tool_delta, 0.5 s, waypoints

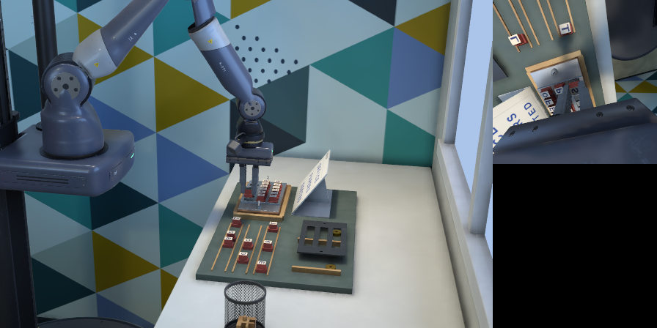R 17 710 1687, -1 100 0, -99 -1 16, 16. Base. Camera 785, 1 36 93, 100 -2 0

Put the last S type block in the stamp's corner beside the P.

R501500502501499500495 B500500500
